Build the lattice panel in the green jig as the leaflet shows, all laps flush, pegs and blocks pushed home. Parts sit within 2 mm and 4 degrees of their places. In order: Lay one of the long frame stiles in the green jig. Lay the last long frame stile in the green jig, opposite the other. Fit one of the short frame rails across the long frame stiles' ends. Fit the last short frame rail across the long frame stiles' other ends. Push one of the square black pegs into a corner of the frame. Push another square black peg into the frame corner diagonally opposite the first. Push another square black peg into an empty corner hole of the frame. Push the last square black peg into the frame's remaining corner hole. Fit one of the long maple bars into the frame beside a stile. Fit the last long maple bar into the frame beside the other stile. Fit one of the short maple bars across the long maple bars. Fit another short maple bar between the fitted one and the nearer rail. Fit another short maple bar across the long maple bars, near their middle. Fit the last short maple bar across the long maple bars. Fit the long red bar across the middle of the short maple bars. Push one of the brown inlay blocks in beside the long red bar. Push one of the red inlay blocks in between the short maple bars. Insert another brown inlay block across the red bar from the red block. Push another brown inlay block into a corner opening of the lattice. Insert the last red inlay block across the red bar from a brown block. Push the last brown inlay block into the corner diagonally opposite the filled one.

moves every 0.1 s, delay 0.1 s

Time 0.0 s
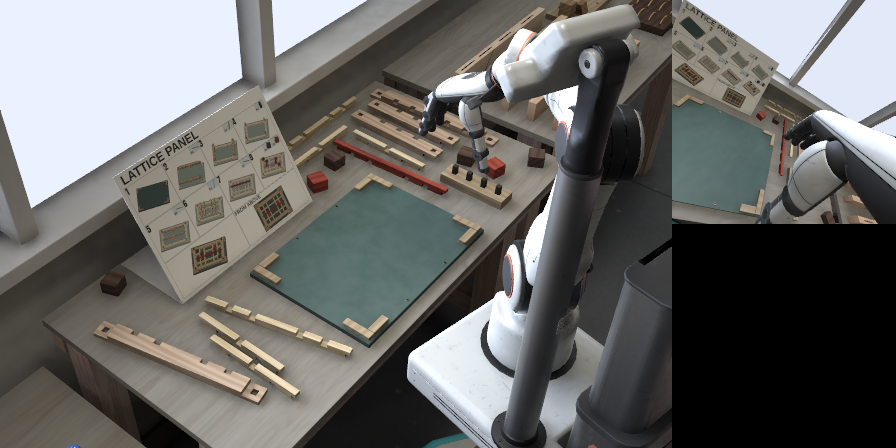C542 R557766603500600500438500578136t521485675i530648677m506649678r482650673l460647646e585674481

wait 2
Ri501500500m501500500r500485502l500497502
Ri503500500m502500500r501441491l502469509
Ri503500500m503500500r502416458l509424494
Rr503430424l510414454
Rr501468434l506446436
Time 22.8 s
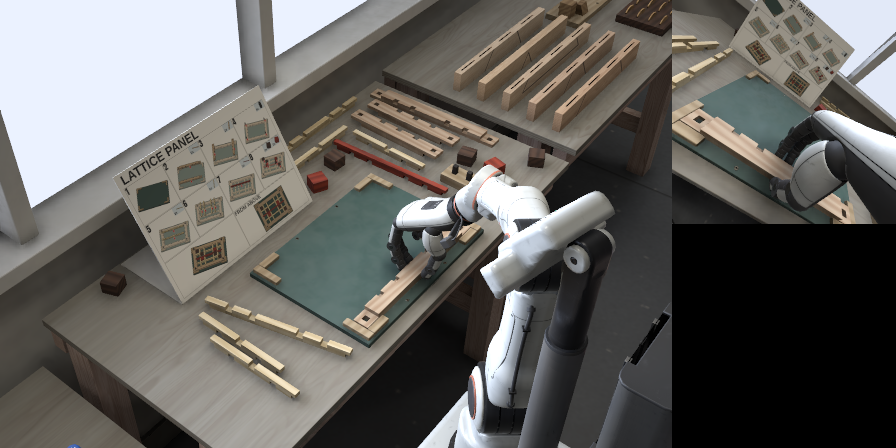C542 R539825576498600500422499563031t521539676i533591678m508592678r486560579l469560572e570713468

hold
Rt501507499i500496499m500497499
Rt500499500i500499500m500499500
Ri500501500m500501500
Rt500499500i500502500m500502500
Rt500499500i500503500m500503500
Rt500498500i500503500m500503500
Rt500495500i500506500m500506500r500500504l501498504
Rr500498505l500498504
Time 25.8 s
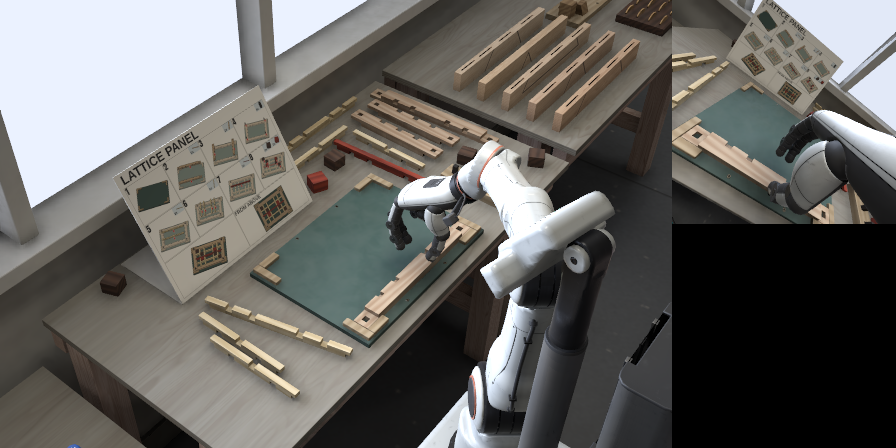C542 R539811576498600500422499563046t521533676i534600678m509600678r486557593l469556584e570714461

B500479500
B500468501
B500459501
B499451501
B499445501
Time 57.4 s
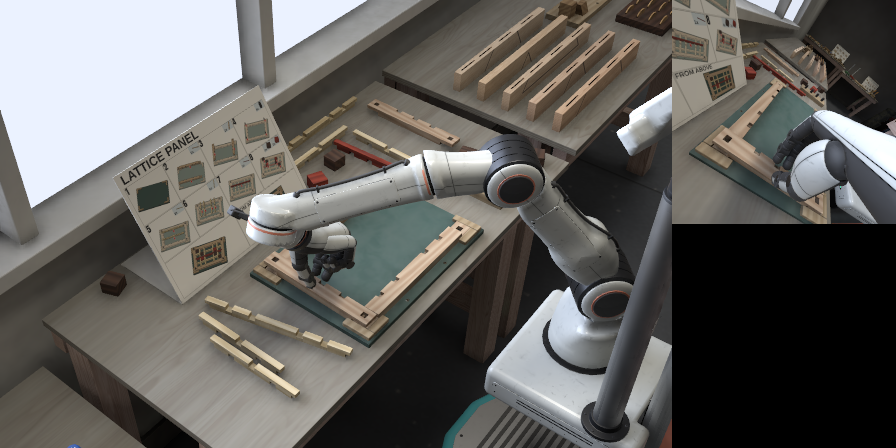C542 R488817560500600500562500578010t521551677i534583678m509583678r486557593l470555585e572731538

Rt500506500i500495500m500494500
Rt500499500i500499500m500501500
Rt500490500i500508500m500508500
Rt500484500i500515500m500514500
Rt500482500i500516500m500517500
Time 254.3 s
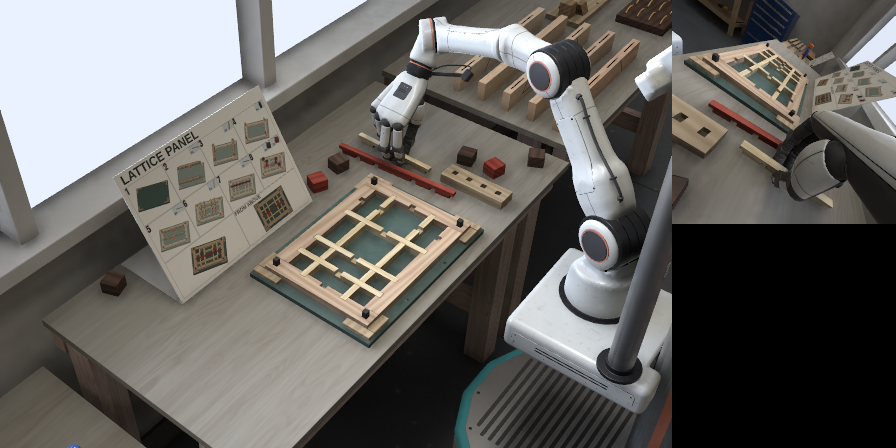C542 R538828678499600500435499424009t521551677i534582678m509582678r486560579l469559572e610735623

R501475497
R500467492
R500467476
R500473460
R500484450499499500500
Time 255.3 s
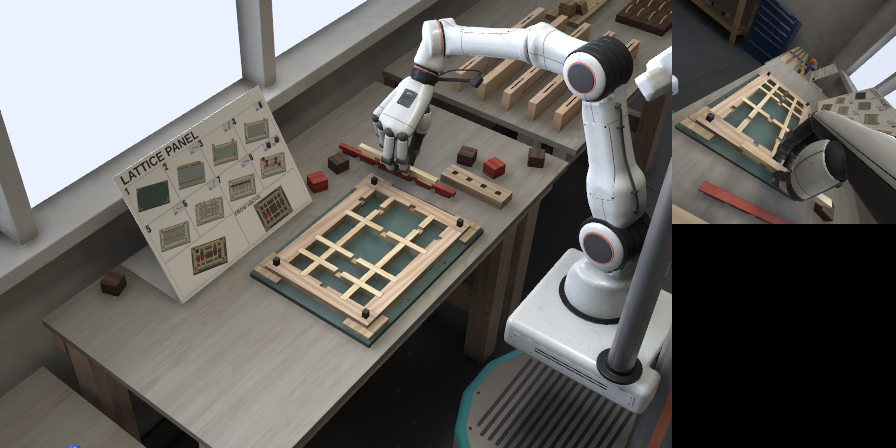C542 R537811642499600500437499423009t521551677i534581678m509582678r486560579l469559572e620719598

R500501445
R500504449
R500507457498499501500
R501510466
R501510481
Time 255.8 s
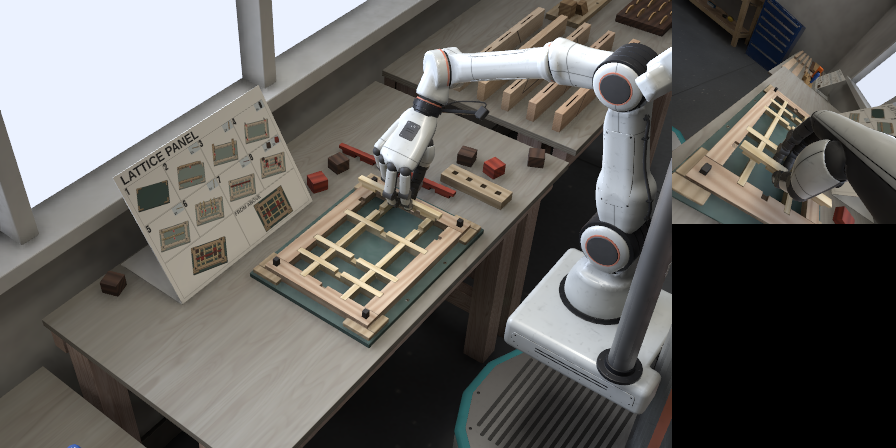C542 R537813615498600499438498422009t521551677i534581678m509582678r486560579l469559572e630714583

R501509491
R500505498
hold
hold
hold
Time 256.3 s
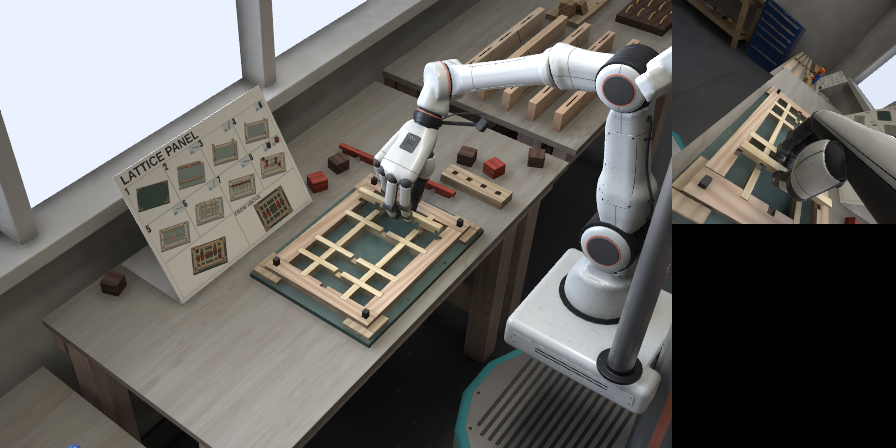C542 R537817611498600498438497422009t521551677i534581678m509582678r486560579l469559572e630714582

hold
hold
R501499501
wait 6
R501502499499500502500
R501505498498500505500
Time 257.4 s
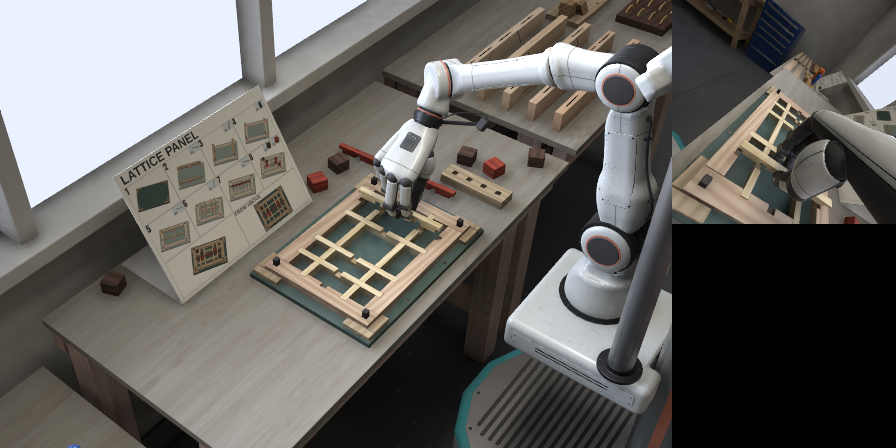C542 R537816611498600498438497422009t521551677i534581678m509582678r486560579l469559572e630714582

R502506498496501506500
R502506499495500505500
R501506500497500503500
R500506500
R500504500
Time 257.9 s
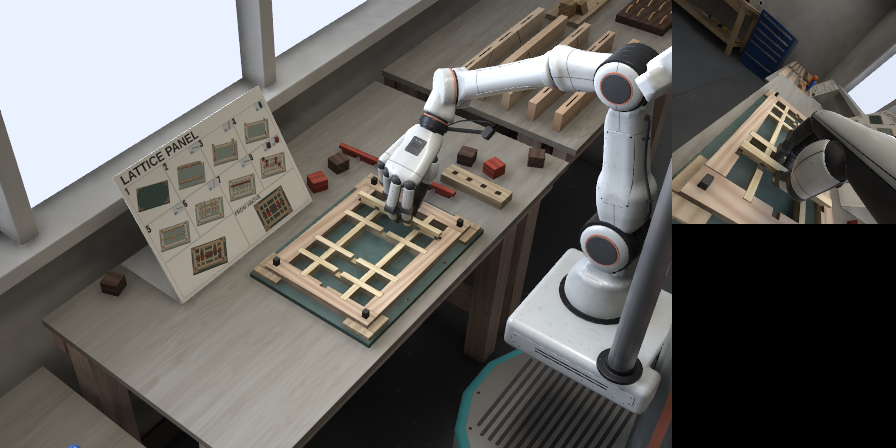C542 R537820610490599492438488422009t521551677i534581678m509582678r486560579l469559572e630714583

R501504501
R501504500
R501504500
R501504500
R501504500
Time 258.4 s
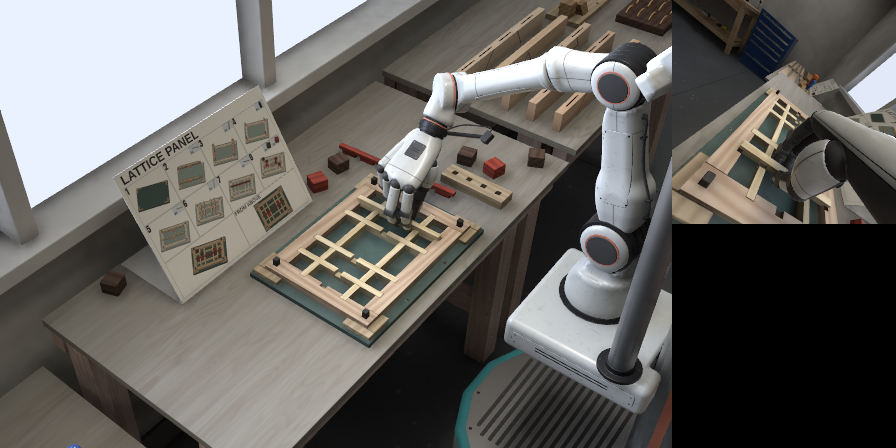C542 R537822610490599492438488423009t521551677i534581678m509582678r486560579l469559572e629714584

R502502501
R503502503
R504503504
R503503503501500499500
R501503500504500496500
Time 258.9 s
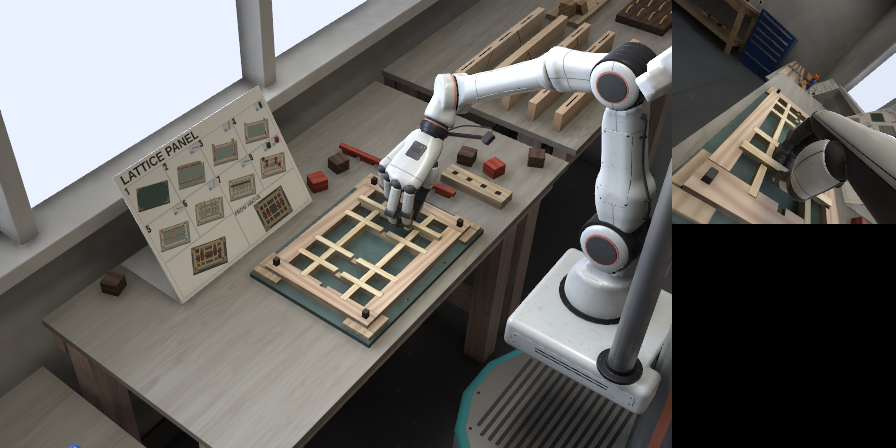C542 R538823611489599492438487423009t521551676i534581678m509582678r486560579l469559572e629714585

R499502498506500495500t501514496i498492498r499501500
R499502498506500496500
R499502499505500497500
hold
hold
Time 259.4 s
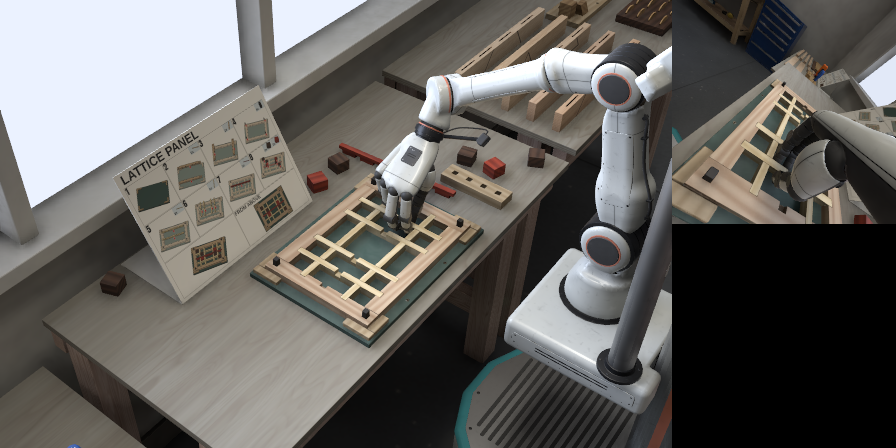C542 R537825611497600501437498422009t521551677i534581678m509582678r485561579l469559572e629714583

hold
Rt500507498i499496499m500496499
Rt501500500i500499500m500499500
Rt500499500i500501500m500501500
Rt500499500i500502500m500502500
Rt500498500i500502500m500503500
R501500500t500498500i500503500m500503500
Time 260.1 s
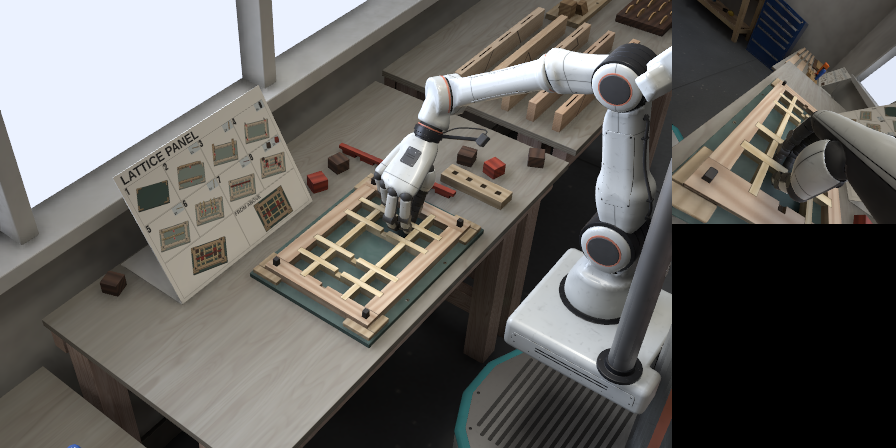C542 R537825611497600501437499422013t521549677i534583679m509583678r485561579l469559572e629714583

Rt500494500i500506500m500505500r500498505l501498505
Rt500496500
Rr501496506l501497508
Rm500502500r500498507l500499505
Rm500502500r500499506l500500504
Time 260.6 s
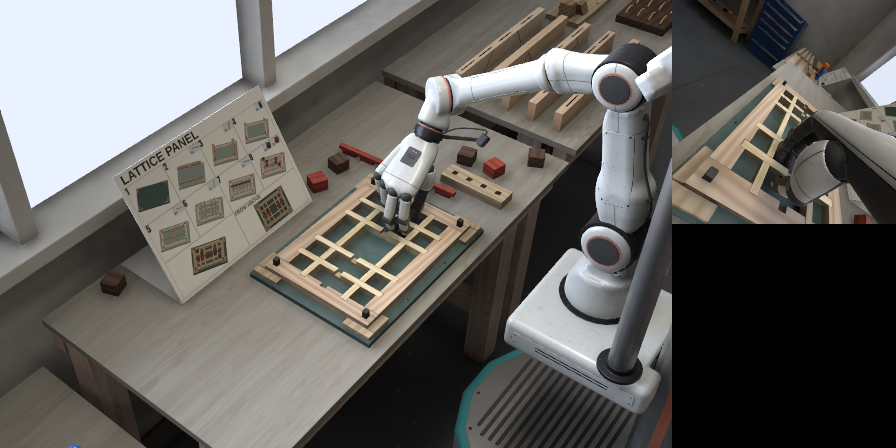C542 R537825611497600501437499422023t521544677i534589679m509588678r486558585l469557577e629714583

Rm500502500r500501505l501500502
Rm500503500r500500503l501500502
Rr500500503l501500502
Ri500500499l500500502
hold
Rl501499501
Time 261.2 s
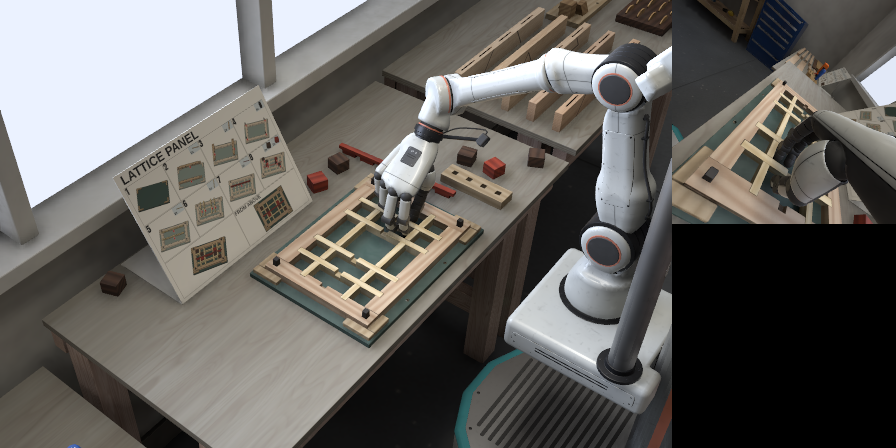C542 R537825611497600501437499422024t521544677i534589678m509589677r486557593l469556584e629714583

R500497500m501502501l501499501
R501492500
R501483501
R501473505500500499500m500499500
R499470517500499499500
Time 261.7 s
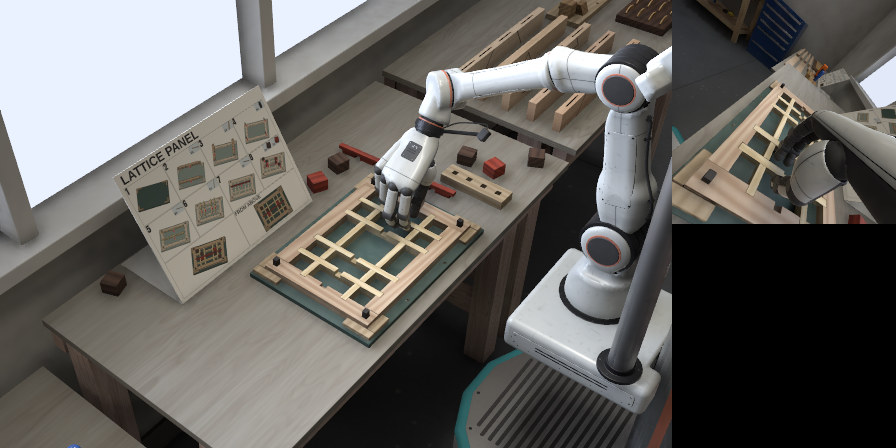C542 R538820612497600501437499422025t521544677i534589678m510591678r486557594l470555585e630714582

R498476533
R497485547499499499500
R497493554499499498500
R496498556499498498500
R496500557
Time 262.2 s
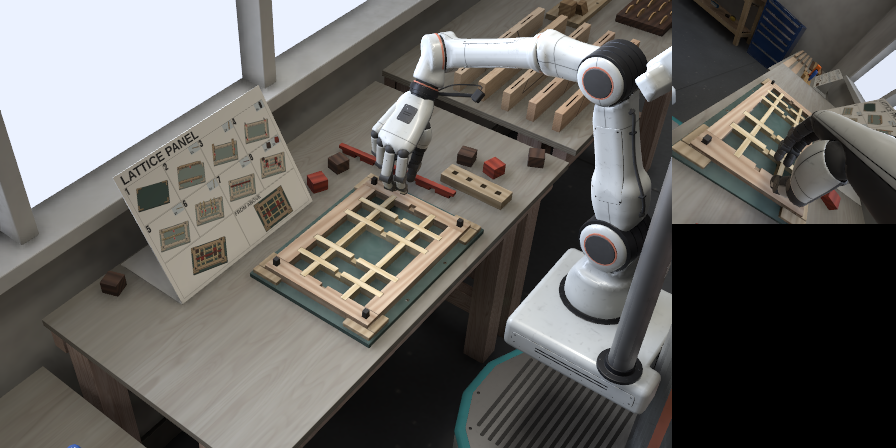C542 R536811633498600500439499421025t521544677i534589678m509590678r486557594l470555585e625716590

R497503555500499499500
R497505554501499499500
R497510547501498499500
R498515536
R499516524
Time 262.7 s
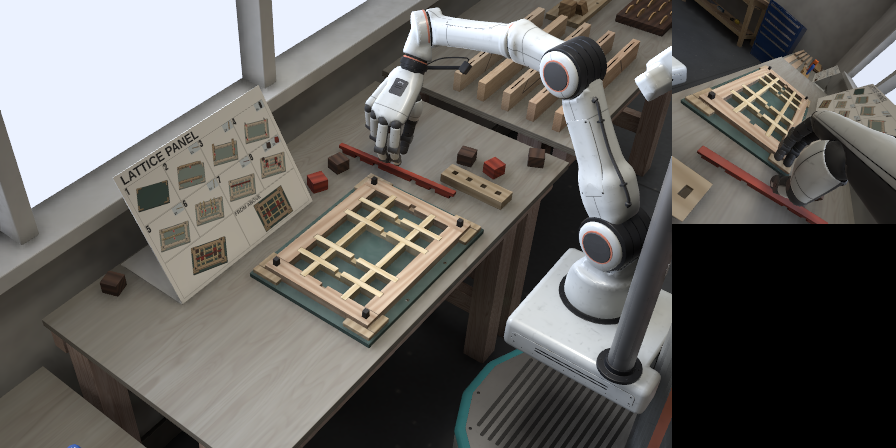C542 R534814660500600499442499419025t521544677i534589678m509590678r486557594l470555585e613725610

R500513512
R501508504501500500500
R501504500
hold
R500499499
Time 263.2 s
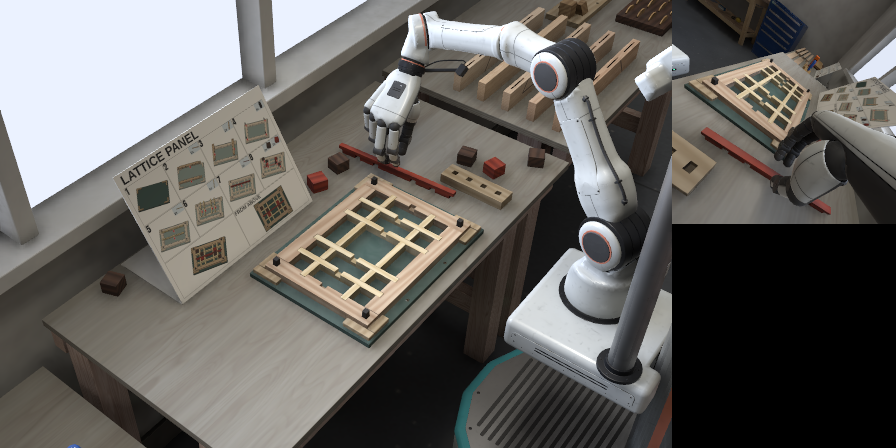C542 R534819665500600499442499419025t521544677i534589678m509590678r486557594l470555585e610730616

hold
hold
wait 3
R500505499
R500510499
R500516499
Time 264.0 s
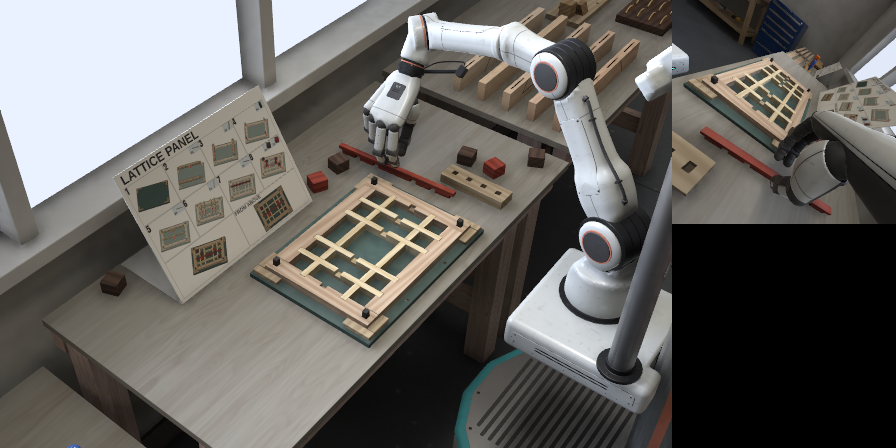C542 R534821665500600499442499419025t521544677i534589678m509590678r486557594l470555585e610730616

R500518499500500501500
R501516499
R501510499
R501504500
hold
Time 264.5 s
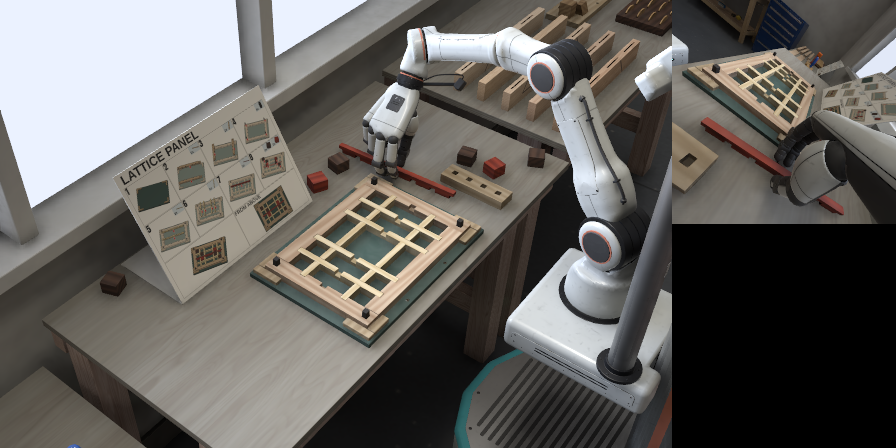C542 R533828665499600499442499419025t521544677i534589678m509590678r486557594l470555585e608731617

hold
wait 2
Rt501504500i500498501m499497500
Rt501506500i500496501m499494500
Rt500506500i500495500
Rt500506500i500493500m500494500
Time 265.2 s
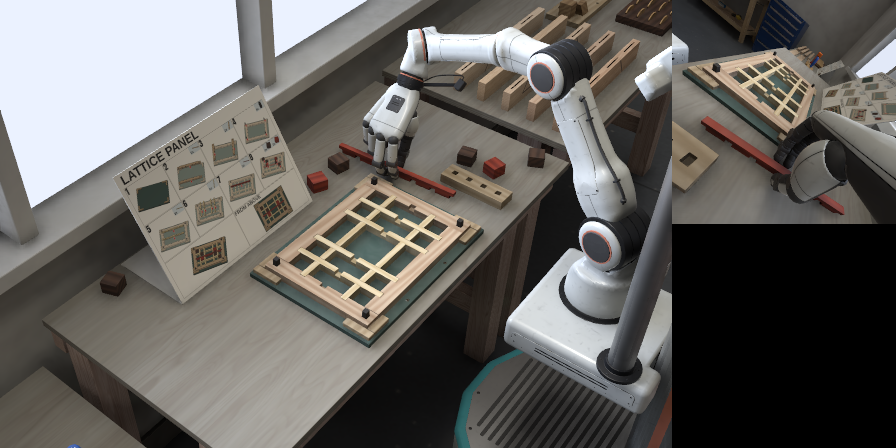C542 R533828665499600499442499419017t521548677i534587679m509586678r486557594l470555585e608731617

Rt500506500i500493500m500495500
Rt500501500i500494500m500498500
Rt500505498i499497498m500498498
Rt501511496i498496497m500496497r500501497l500501497
Rt502518494i498494497m500494497r500500496l501500496
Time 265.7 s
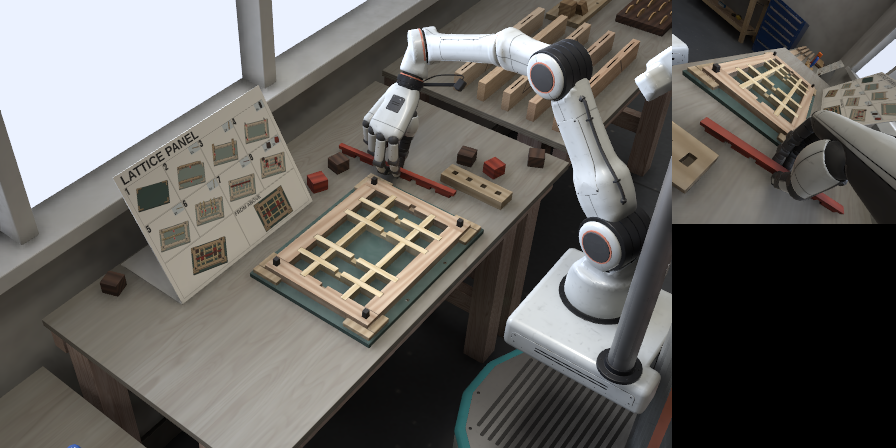C542 R533828665499600499442499419011t521550677i534581678m509582678r486557594l470555585e608731617

Ri499493498m500493497r500500496l501501496
Ri499492498r500500496l501501496
Rm499492497r500500496
Ri498492497r500501496l500501497
Rr500501496l500501497
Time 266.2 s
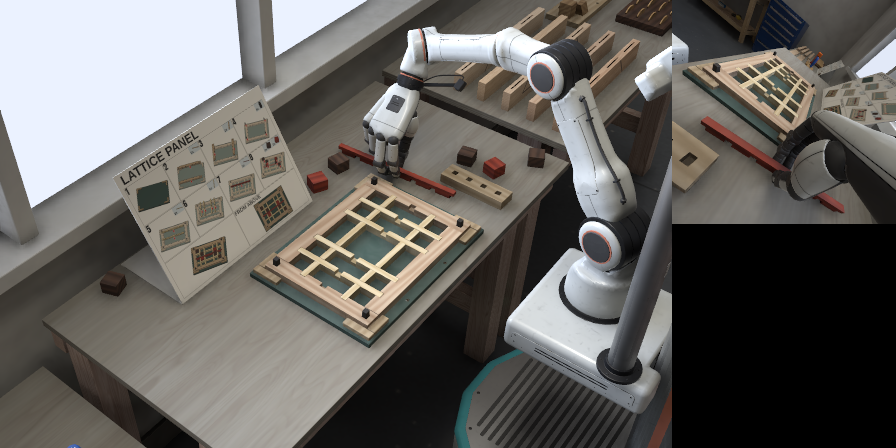C542 R533829665499600499442499419009t521552677i534582678m509582678r486557587l470557578e608731617

hold
R500498499m500493497r500501496l500501497
R500494499
R501487499r499501497l500501497
R501476499
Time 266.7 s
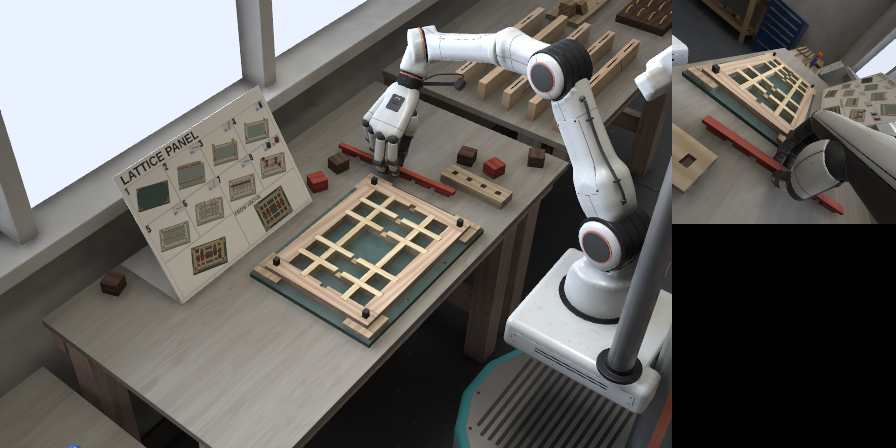C542 R533827665499600499442499419009t521552677i534582678m509582678r486559582l469559574e609731617

R500468497500502500500t501515495r499502498
R498468490500507500500
R497474482500511500500
R495482476500515500500
R494489473500518500500
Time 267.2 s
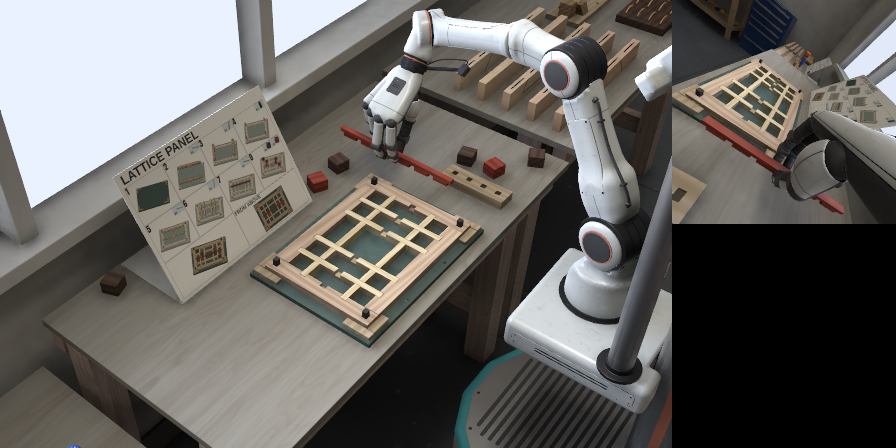C542 R532813659499600500432499426009t521552677i533582678m509582678r485560580l469559572e613725610

R494495471500519500500
R494498470500519501500
R494499471500518501500
R494499471500519501500
R494498471500519502500
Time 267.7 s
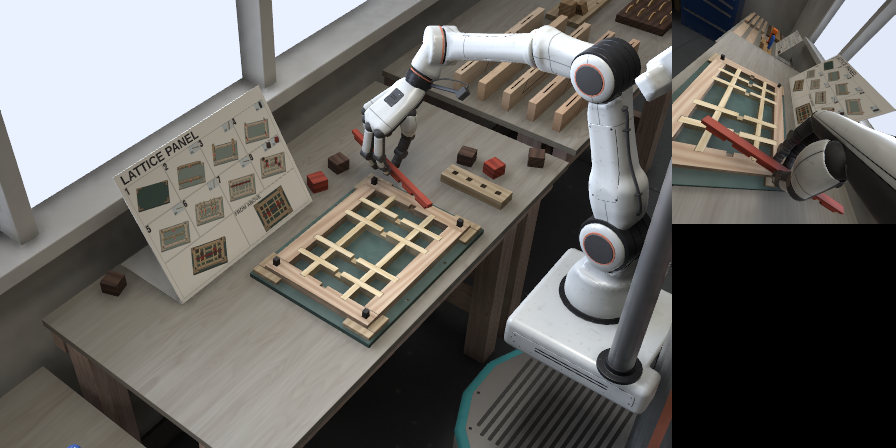C542 R528811644500600499411500454009t521552676i533582678m509582678r485560580l469559572e623717594

R494498470500519502500
R494499470500519501500
R494499470501519501500
R493499471501518501500
R493498471500518501500
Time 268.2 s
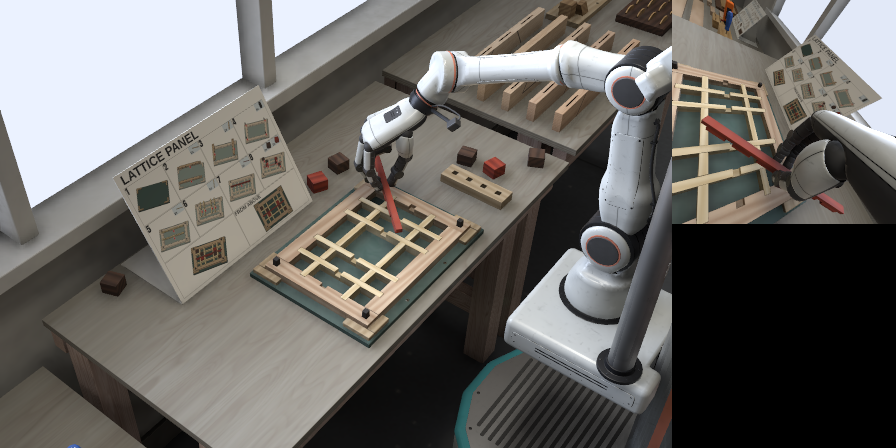C542 R525811628499600499401499489009t521552676i533582678m509582678r485560580l469559572e634713579

R494499472500518501500
R495499474501517501500
R495498476501515501500
R495498478500514501500
R495499478500514500500
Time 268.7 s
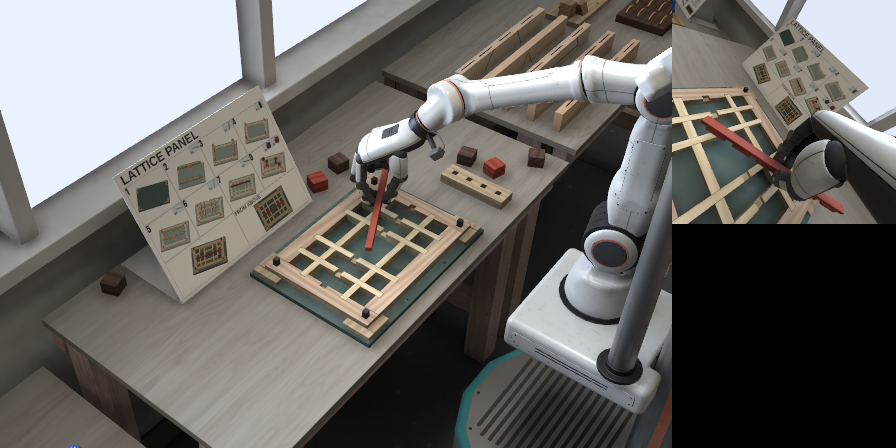C542 R521811614499600500402499520009t521552676i533582678m509582678r485560580l469559572e644713572

R495499479500513500500
R495499479500513501500
R495500478499514501500
R495501477499515500500
R494503477500515500500
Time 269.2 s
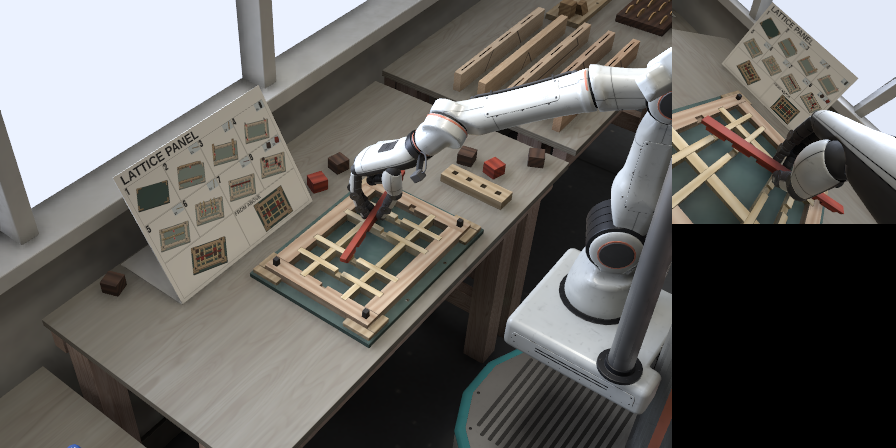C542 R518811602498600500411499545009t521552676i533582678m509582678r485560580l469559572e647713572

R494506480500514500500
R495509484500511500500
R498510490500507500500
R500509495
R501506499
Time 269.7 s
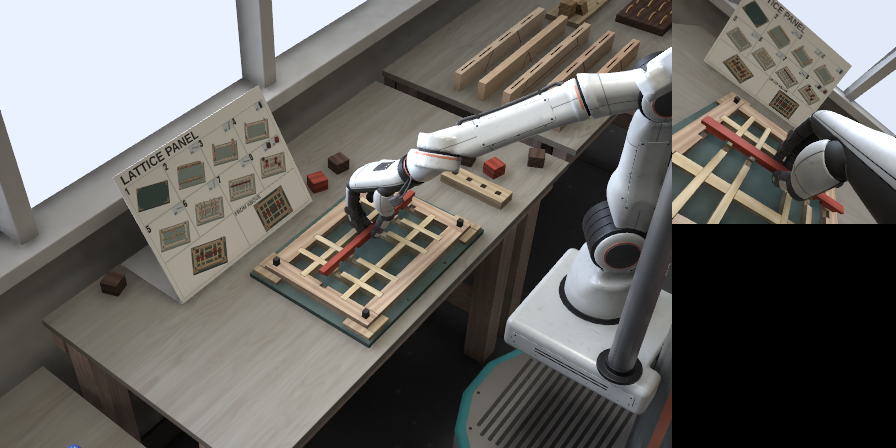C542 R516815594498600501422498562009t521552676i533582678m509582678r485560580l469559572e643713574

hold
hold
hold
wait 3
R501501501502501502500
R502504502505501504500
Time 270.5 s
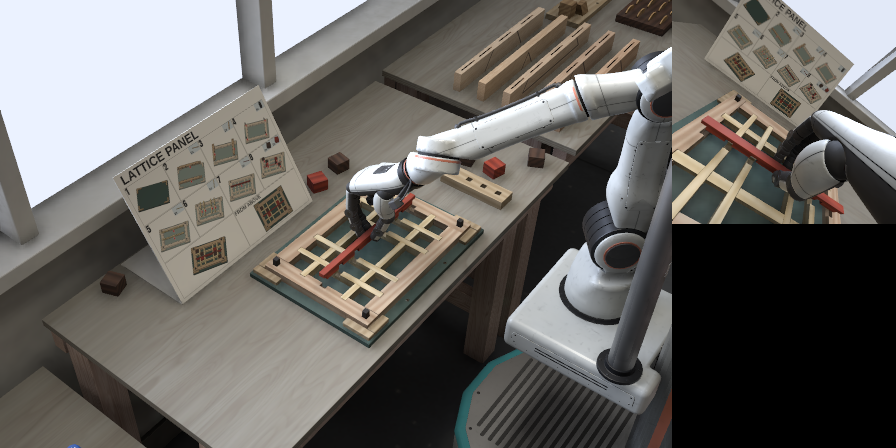C542 R516817593498600501422498562009t521552676i533582678m509582678r485560580l469559572e642713574

R502506501506501505500
R502506499505500506500
R501506499
R501506499
R501505501
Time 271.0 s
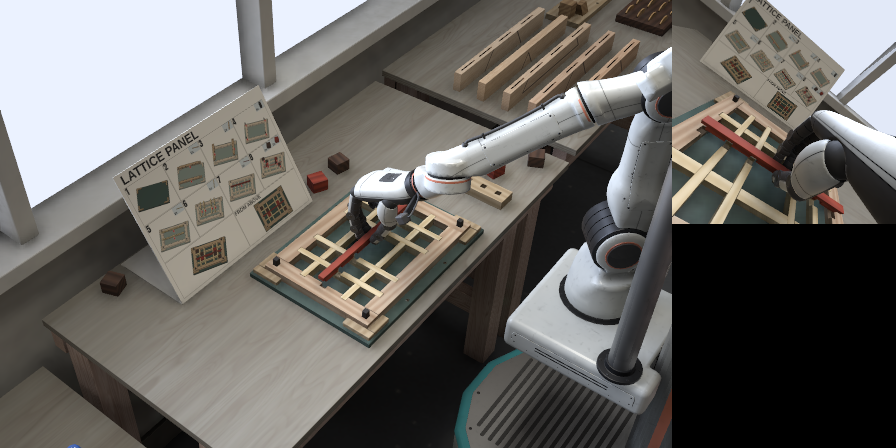C542 R516819594490599509423487562009t521552676i533582678m509582678r485560580l469559572e643713574

R501503501
R501503501
R501505500
R501505500
R501503500
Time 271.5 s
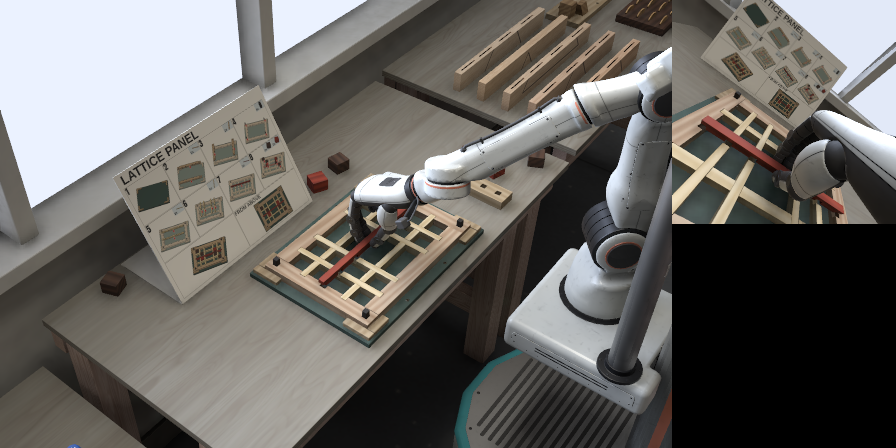C542 R516822594491599508423487562009t521552676i533582678m509582678r485560580l469559572e642713574

R502501499
R503501498
R504500498
R503500498499500499500
R501501501497500496500
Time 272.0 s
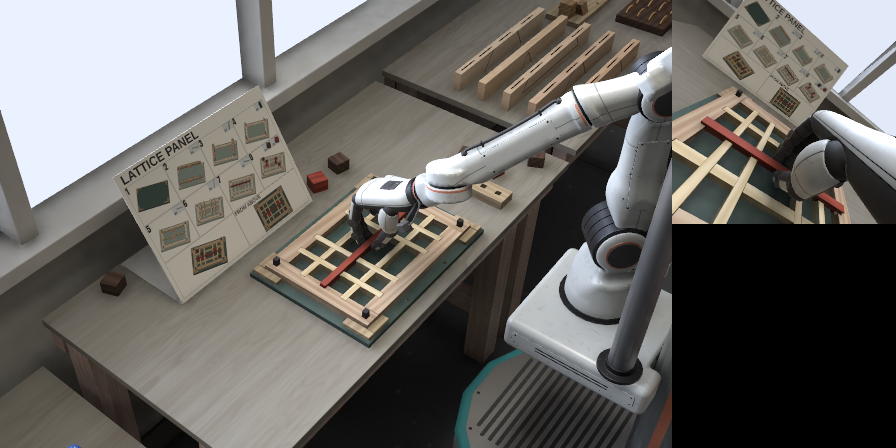C542 R517824593491599509423487562009t521552676i533582678m509582678r485560580l469559572e642713574

R499502502495500494500
R498503502495500494500
R498503502496500496500
R499501502498500498500
hold
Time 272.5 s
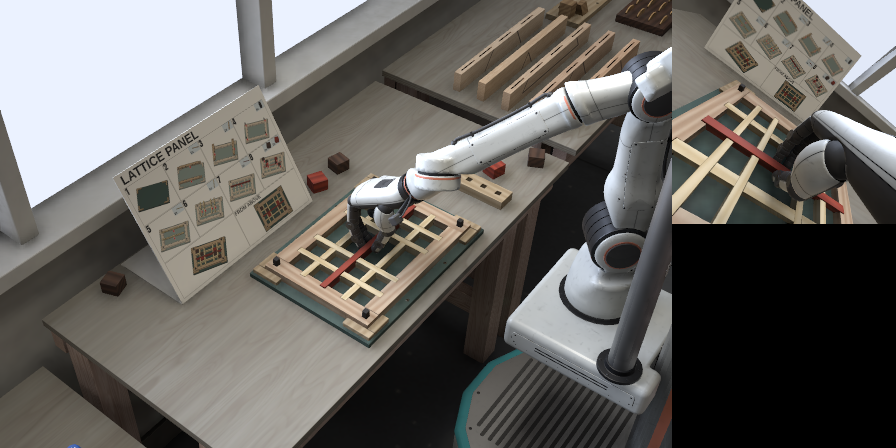C542 R517825593499600502422498563009t521552676i534582678m509582678r485560580l469559572e638713574

hold
Rt501511497i499494498m499494497
Rt500504499i500498499m500498499
Rt500499500i500501500m500501500
Rt500499500i500502500
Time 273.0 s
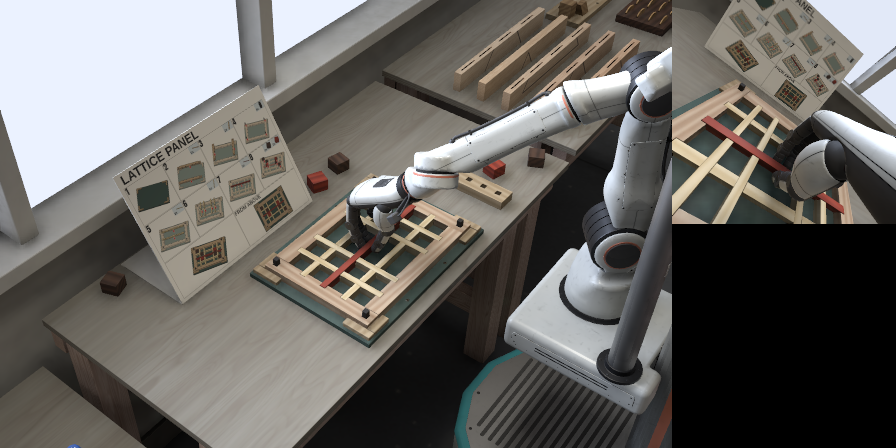C542 R516825594500600501422499563010t521551677i534583678m509583678r485560580l469559572e638713574

Rt500499500i500502500m500502500
Rt500498500i500502500m500503500
Rt500494500i500505500m500506500r500499502l500499502
Rm500504500r501496504
Rr500498508l501497507
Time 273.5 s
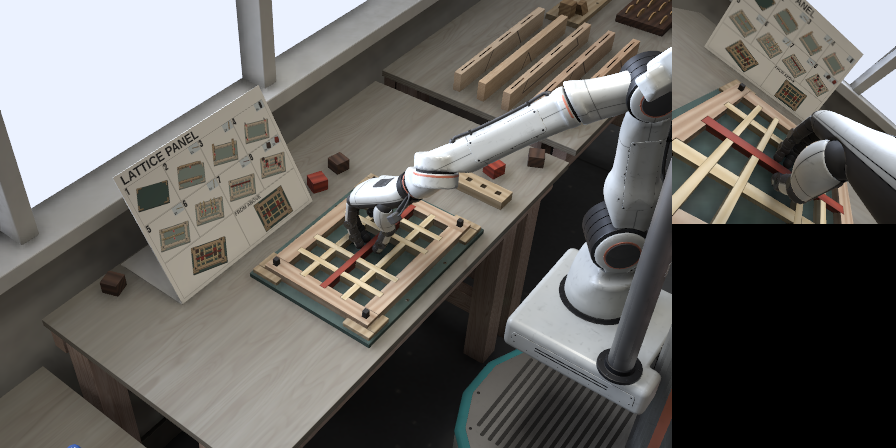C542 R516825594500600501422499563020t521546677i534587678m509588678r486559581l469559573e638713574

Rr500499506l501499504
Rr500500504l502497505
Rr500500503l501498504
Rr500500503l501498504
Rr500500503
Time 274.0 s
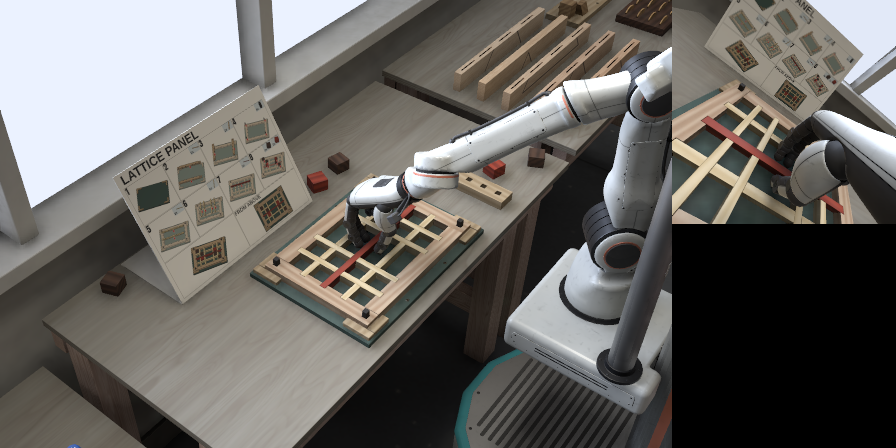C542 R516825594500600501422499563024t521544677i534589678m509589678r486557589l470555581e638713574

Rr500500503l500501502
R501498500t501498500i500502500m500502500r500500503
R501494500t501492500i500508500m500508500l500501502
R501487501t500488500i500512500m500512500
R500478504t500490500m500510500
R499471509500501500500
